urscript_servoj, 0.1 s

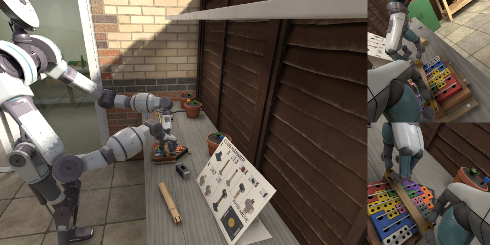R joints 36 24 -35 91 32 -64 6, 714 -90 828, 0 1 -100, 88 47 1, 7, tips 23 38 133, 26 76 136, 9 56 80. L joints 49 21 -37 68 72 -80 -69, 721 87 827, 1 0 -100, 1 100 0, 7, tips 26 -38 133, 29 -76 136, 9 -55 80. Torso joints 561. Base. Camera 569 -1225 1571, 19 89 -42, 98 -20 2
servoj([0.6289, 0.4165, -0.6092, 1.5960, 0.5525, -1.1150, 0.1006]) # right
rq_move(239) # right
set_thumb([0.023, 0.038, 0.133]) # right
set_index([0.026, 0.076, 0.136]) # right
set_middle([0.009, 0.056, 0.080]) # right
servoj([0.8584, 0.3589, -0.6528, 1.1944, 1.2522, -1.3888, -1.2094]) # left
rq_move(240) # left
set_thumb([0.026, -0.038, 0.133]) # left
set_index([0.029, -0.076, 0.136]) # left
set_middle([0.009, -0.055, 0.080]) # left
set_torso([0.561])
set_base([0.000, 0.000, 0.0000])

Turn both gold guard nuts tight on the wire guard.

servoj([0.6003, 0.3856, -0.5861, 1.6222, 0.4199, -1.1521, 0.2487]) # right
rq_move(255) # right
set_thumb([0.027, 0.054, 0.126]) # right
set_index([0.029, 0.060, 0.127]) # right
set_middle([0.009, 0.056, 0.081]) # right
servoj([0.8929, 0.3447, -0.6785, 1.1431, 1.2833, -1.4509, -1.3311]) # left
rq_move(255) # left
set_thumb([0.026, -0.053, 0.126]) # left
set_index([0.030, -0.061, 0.128]) # left
set_base([0.000, 0.000, -0.0002])
